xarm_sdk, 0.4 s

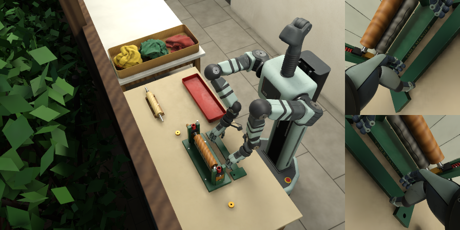R 411 -35 31, 0 0 -100, 100 9 0, 45, tips 13 10 105, 18 68 106, 3 67 106, -10 67 103. L 413 142 29, 1 0 -100, -100 10 -1, 45, tips 13 -10 105, 18 -68 106, 3 -68 105, -11 -67 102. Base. Camera 914 783 1487, -18 -60 -78, -92 39 -9
right.set_servo_cartesian([411.2, -35.5, 30.9, 179.8, 0.1, 94.9])
right.set_gripper_position(476)
right.move_thumb(13.3, 10.2, 104.6)
right.move_index(17.8, 68.4, 105.6)
right.move_middle(3.0, 67.5, 105.9)
right.move_ring(-10.4, 66.8, 102.6)
left.set_servo_cartesian([412.8, 141.9, 28.6, -179.6, -0.2, -95.6])
left.set_gripper_position(476)
left.move_thumb(12.8, -10.4, 104.6)
left.move_index(17.9, -68.4, 105.5)
left.move_middle(3.1, -67.7, 105.1)
left.move_ring(-10.8, -67.0, 102.4)
base.move(0.0, 0.0, 0.0)

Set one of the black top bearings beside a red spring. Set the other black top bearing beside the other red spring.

right.set_servo_cartesian([427.8, -45.3, 84.9, 180.3, -0.7, 110.5])
right.set_gripper_position(482)
right.move_thumb(12.5, 10.2, 104.5)
right.move_index(17.8, 68.8, 105.6)
right.move_middle(3.0, 69.0, 105.9)
right.move_ring(-10.4, 69.0, 102.6)
left.set_servo_cartesian([429.9, 151.2, 79.9, -179.4, 0.0, -111.7])
left.set_gripper_position(482)
left.move_thumb(12.7, -10.1, 104.6)
left.move_index(17.9, -68.8, 105.5)
left.move_ring(-10.8, -69.1, 102.3)
base.move(0.2, 0.0, 0.0)
